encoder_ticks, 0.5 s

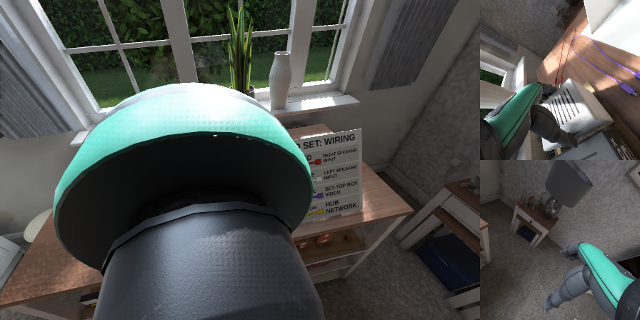R joints 51 -1 -27 100 4 -111 28, 534 -39 362, 0 0 -100, 100 0 0, 96, tips 15 -12 123, 21 106 124, 4 106 125, -13 107 122, -28 104 102. L joints -34 67 40 42 112 -56 -83, 218 802 123, 1 18 -98, -100 8 1, 96, tips 17 8 124, 21 -108 123, 4 -104 126, -12 -104 122, -28 -99 105. Torso joints 329. Base. Head 77 41. Camera 40 84 633, 14 73 -66, 97 -23 -5
2628,2034,1745,3188,2096,786,2365,96,15,-12,123,21,106,124,4,106,125,-13,107,122,-28,104,102,1656,2808,2501,2531,3325,1407,1102,96,17,8,124,21,-108,123,4,-104,126,-12,-104,122,-28,-99,105,329,0,0,2048,2920,2515

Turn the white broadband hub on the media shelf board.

2627,2035,1747,3190,2097,786,2364,96,15,-12,123,21,106,124,4,106,125,-13,107,122,-28,104,102,1620,2801,2527,2576,3309,1439,1165,85,14,-35,125,21,-82,128,4,-86,125,-12,-96,123,-28,-99,106,329,0,0,2048,2920,2515
